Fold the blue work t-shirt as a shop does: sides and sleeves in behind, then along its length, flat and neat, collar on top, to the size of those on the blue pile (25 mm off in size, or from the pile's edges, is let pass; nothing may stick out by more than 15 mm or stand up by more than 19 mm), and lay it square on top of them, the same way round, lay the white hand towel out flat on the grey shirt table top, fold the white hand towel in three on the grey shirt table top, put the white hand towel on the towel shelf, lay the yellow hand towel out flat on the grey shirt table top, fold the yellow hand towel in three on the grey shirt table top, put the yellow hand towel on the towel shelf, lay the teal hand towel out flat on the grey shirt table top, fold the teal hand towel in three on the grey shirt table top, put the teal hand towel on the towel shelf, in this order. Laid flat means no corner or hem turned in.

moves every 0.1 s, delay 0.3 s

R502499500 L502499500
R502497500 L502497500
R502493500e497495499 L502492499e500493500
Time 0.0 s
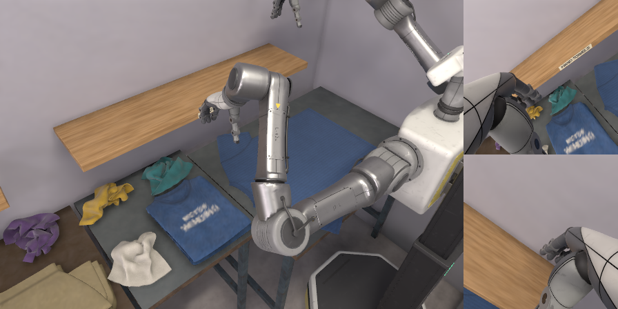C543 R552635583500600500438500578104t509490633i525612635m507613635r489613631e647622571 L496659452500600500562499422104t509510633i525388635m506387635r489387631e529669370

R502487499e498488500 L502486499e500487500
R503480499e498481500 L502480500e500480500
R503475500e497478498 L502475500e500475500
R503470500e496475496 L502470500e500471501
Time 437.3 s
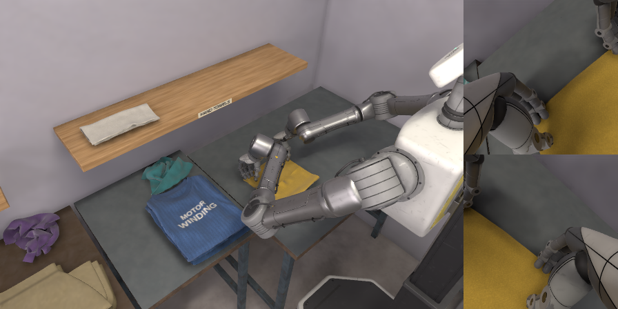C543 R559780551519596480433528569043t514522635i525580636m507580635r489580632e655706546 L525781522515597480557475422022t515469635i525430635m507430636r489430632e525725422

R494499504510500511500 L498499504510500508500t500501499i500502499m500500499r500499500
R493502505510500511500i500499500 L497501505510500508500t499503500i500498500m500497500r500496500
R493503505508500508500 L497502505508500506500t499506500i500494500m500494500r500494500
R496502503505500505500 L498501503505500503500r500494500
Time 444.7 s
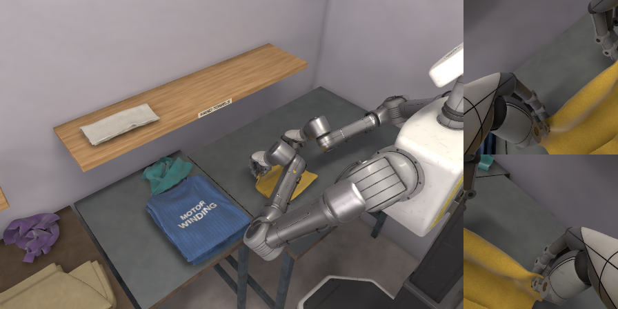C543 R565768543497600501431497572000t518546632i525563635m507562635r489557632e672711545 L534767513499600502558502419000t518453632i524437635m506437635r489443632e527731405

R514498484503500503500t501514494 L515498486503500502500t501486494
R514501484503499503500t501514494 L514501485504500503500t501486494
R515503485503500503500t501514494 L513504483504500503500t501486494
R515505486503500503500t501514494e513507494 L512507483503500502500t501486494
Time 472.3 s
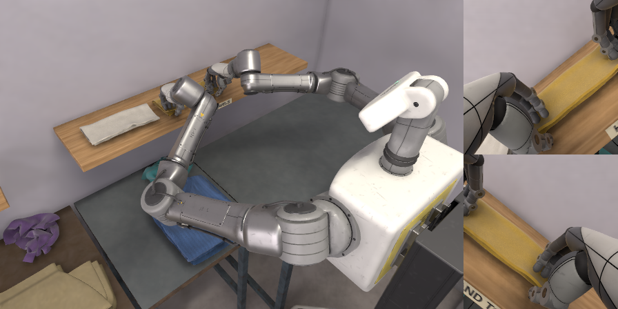C543 R485689545482597517431475568027t515531634i525573635m507573635r489571631e599667521 L451689517486596522550526418029t515472634i525426635m506426635r489429632e459683403

R502487496t498489500i500509501m500509501r500511500 L503487495i500493500m500494500r500490500
R504485494 L504484493t500501500
R506484492i500503500m500503500 L505483492t500499500
R506488493 L504486494
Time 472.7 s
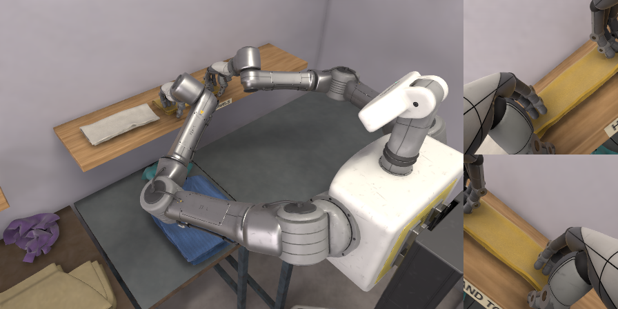C543 R485686545483597515431477569041t514523634i525580635m507580635r489580631e599665521 L451686516487597521550525417049t513484634i525419635m507418635r489419632e458681404

L503493497
hold
hold
R500499499
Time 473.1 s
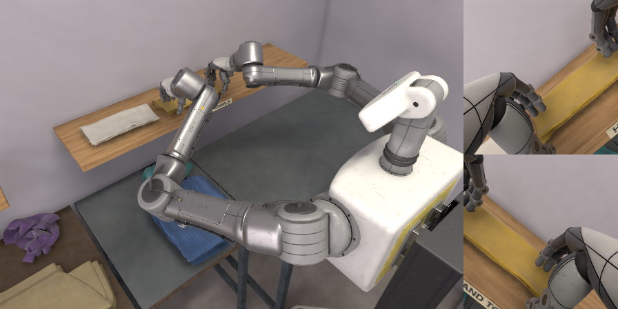C543 R487681542483597516431477569051t513517634i525584635m507584635r489585631e600663521 L453681514487597522550526417052t513483634i525415635m507415635r489415632e457679403

hold
hold
R501498498
hold
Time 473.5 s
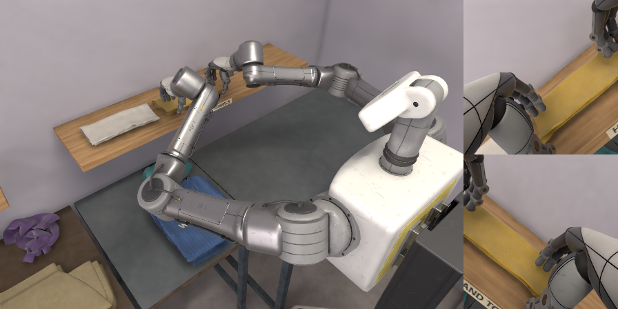C543 R487681543483597515431477569051t513517634i525584635m507584635r489585631e600663521 L452681514487597521550525417052t513483634i525415635m507415635r489415632e457679403

hold
R503498496501500501500 L504498496
R507496492 L508496492501500500500e497499496
R514494485502500502500e510500503 L513495484502500501500
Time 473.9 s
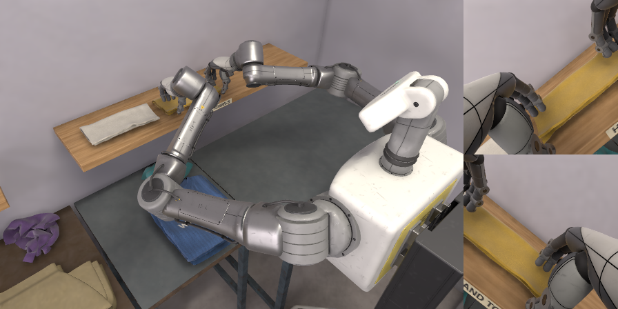C543 R487681542483597515431477569051t513517634i525584635m507584635r489585631e600663521 L453681514487597521550525417052t513483634i525415635m507415635r489415632e457679403

R519492478502500502500t500501500r500499500 L518494477502500501500i500501500m500501500r500501500
R524493472503500503500 L523494472503500502500
R526495470503500504500i500499500 L526496470503500502500t500499500
R527499472504500504500 L524497469503500502500t500496500i500502500
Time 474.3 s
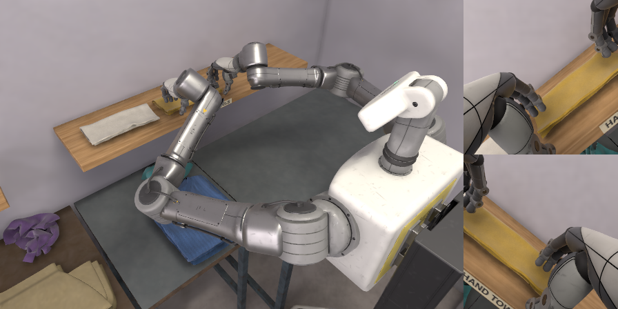C543 R491679537481596518432474568051t513517634i525584635m507584635r489585631e604663522 L457680509486596524550528418051t513483634i525415635m507415635r489415632e456680399

R525502474503500503500e517508503 L522500470503500502500t500499500i500500501
R524510475502500501500e516510502 L520509471
R522517475501500501500e514514500 L518518471501500501500
R520528477 L515529472i500500499
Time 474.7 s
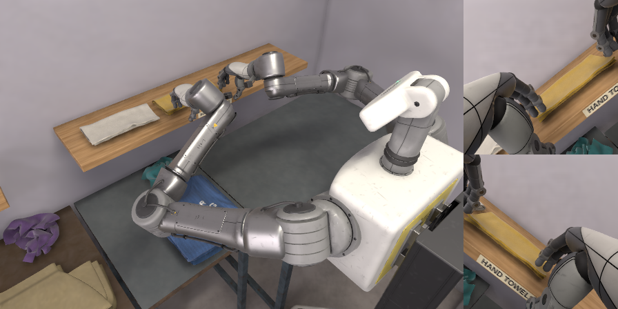C543 R501678526475594523434466566050t513518634i525583635m507584635r489584631e612667524 L466678497482594529549534420048t513481634i525417635m507416635r489415632e454686393

R519539480501500500500 L512539473501500500500
R515544485501500500500 L507543479
R511543490 L503543484500500501500e506525471
R505540494 L500541490e506520476
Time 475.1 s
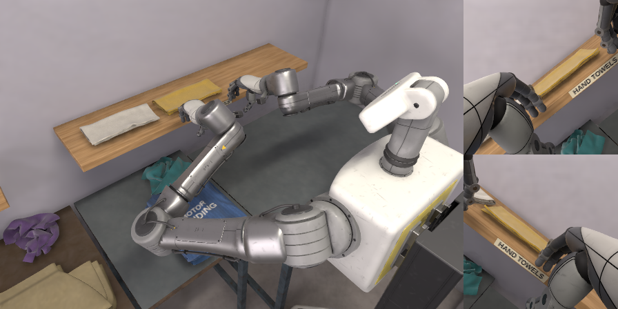C543 R509689517473593525434463566050t513518634i525583635m507584635r489584631e619675523 L472689486481593531548536420049t513482634i525416635m507416635r489415632e455696383

R501538496 L498539494499500500500e506518480
R499538498499500499500 L496538498
R498538500e503519493 L494537499499500499500
R496538500499500499500e501518493 L494538501499500499500
